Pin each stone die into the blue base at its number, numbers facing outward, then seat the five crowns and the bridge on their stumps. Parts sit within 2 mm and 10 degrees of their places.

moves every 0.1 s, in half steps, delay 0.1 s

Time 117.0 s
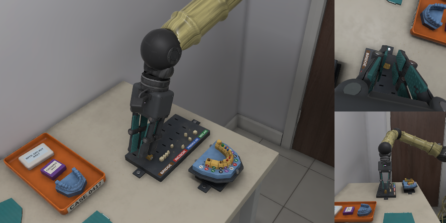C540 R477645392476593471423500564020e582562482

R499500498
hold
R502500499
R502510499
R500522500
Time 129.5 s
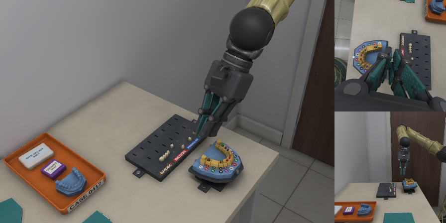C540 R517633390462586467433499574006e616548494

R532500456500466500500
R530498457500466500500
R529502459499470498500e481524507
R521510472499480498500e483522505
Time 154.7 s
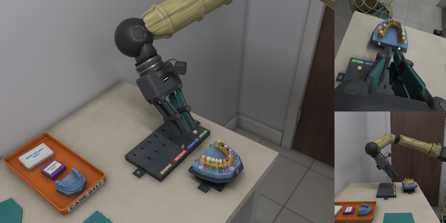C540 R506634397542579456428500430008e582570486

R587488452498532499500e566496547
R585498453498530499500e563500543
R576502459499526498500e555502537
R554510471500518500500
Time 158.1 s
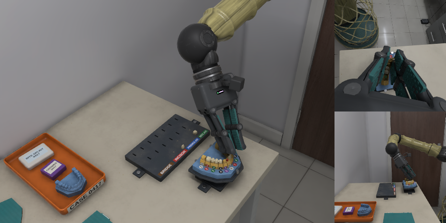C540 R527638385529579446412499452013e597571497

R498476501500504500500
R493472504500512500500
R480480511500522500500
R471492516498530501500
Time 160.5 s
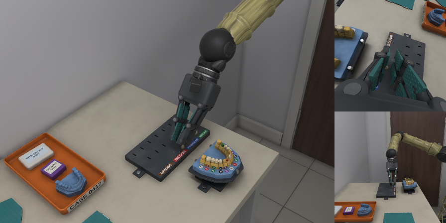C540 R500647402459574447421500562013e613564502

Re501508504
Re501528512
Re500542516
Re503544518
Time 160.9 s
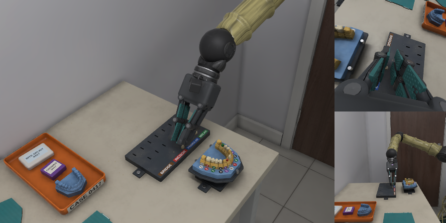C540 R500647402459575447421500562013e613569504

Re502544516
Re502544516
Re499544513
Re499542511
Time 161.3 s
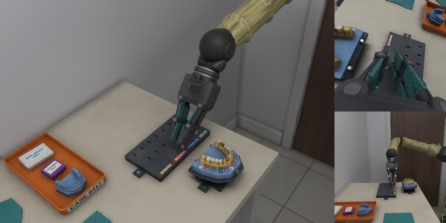C540 R500647402459575447421500562013e614579507

Re501542512
Re501540510
hold
Re499514502
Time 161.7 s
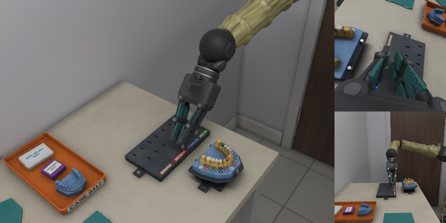C540 R500647402459575447421500562013e614586509

hold
hold
hold
R499506496
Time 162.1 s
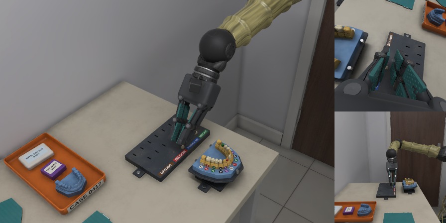C540 R500647402459575447421500562013e614587510

R497514495500502500500
R497518495
R499516498
R502508499
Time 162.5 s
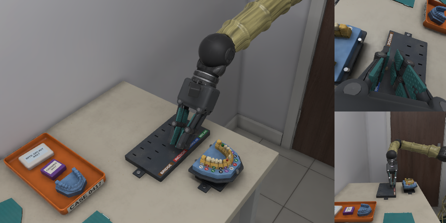C540 R500651401459575448422500562013e612587509

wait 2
R499500498
hold
R499500498500500500493
hold
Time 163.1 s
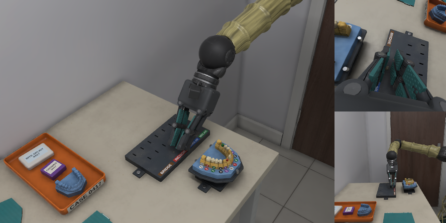C540 R500651401459575448422500562013e612587509

hold
hold
hold
R500498500500500500497
hold
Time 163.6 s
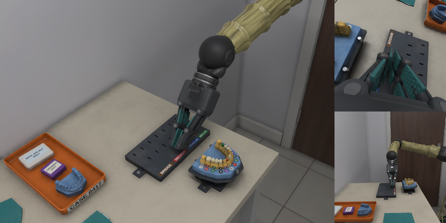C540 R500651401459575448422500562006e612587509

hold
hold
R501484498
R503466497
R512446489502504501500
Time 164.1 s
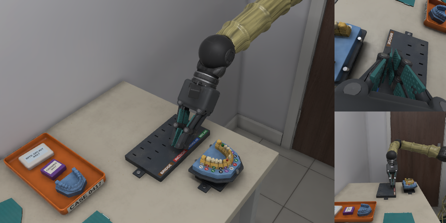C540 R500649401459574447422501562006e613586509

R520434480502508499500
R536434464500510500500e512478499
R551446449500510500500
R563470440500512500500
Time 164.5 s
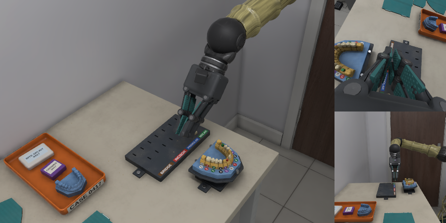C540 R507634394455575451426500568006e616581509

R568488435500512500500
R566498435500512500500
R559502443500510500500e486478487
R541510460499506498500
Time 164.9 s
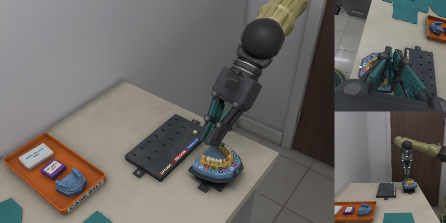C540 R520633382450574455432499574006e614574506

R522516480
R508512492
R503504497500500500500
hold
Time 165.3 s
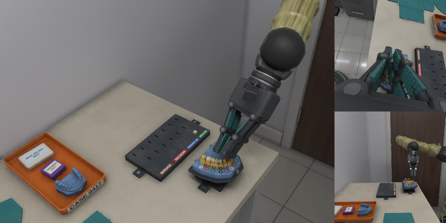C540 R524635378450575456434500575006e613574505

hold
R496502499
R495504497
R497506497
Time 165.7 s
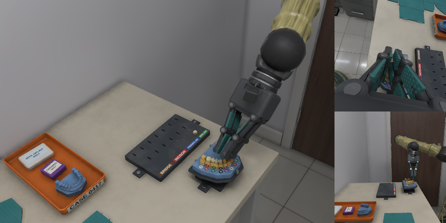C540 R524635378450575456434500575006e612574505

R499506498
R500504500
R500504500
hold
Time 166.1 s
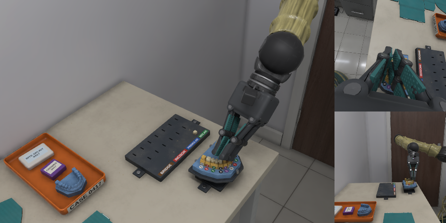C540 R523636377450575456434500575006e612574505

R502502499
R500502500
R499502498
hold
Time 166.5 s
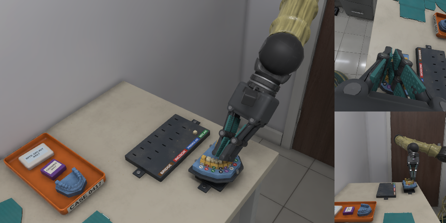C540 R523637378450575456434500575006e612574505

hold
hold
R500502500
hold
R500504500
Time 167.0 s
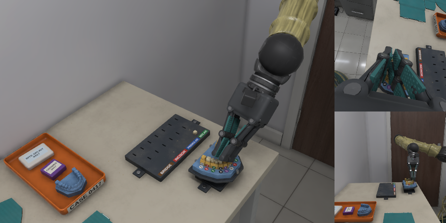C540 R523638377450575456434500575006e612574505

hold
hold
hold
R501500498498498501509
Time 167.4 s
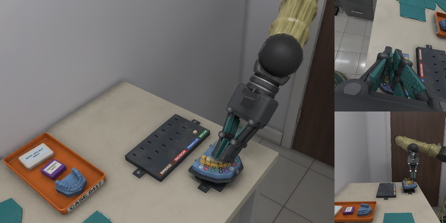C540 R523638378450575456434500575006e612574505

hold
R500500500500500500500
hold
R500490500
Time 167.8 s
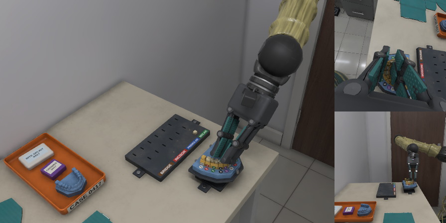C540 R523638378450574455433500575015e612575505

R501474502
R491470521501498502500
R477482554501494502500
R466494581500492500500
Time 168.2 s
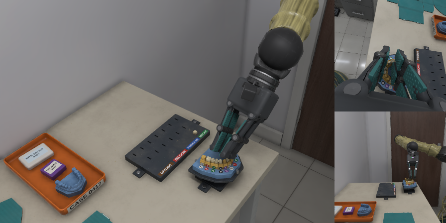C540 R522633381450574455432499574015e617577508

R460498593499492498500e547554531
R458502594500490500500e542554526
R458508594502490499500e537546521
R464524582502492499500
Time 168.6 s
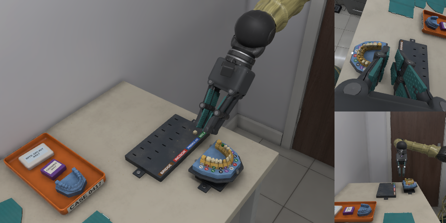C540 R513634401454574451427500569015e627588514

R473550561500492500500
R483564538501494502500
R491554519
R498532507502500499500
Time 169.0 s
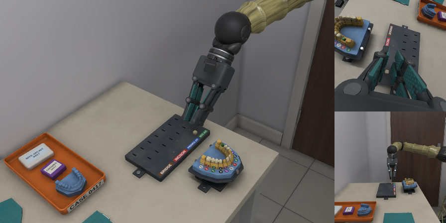C540 R508645413457574449424500565015e629594515

R500512500
hold
hold
hold
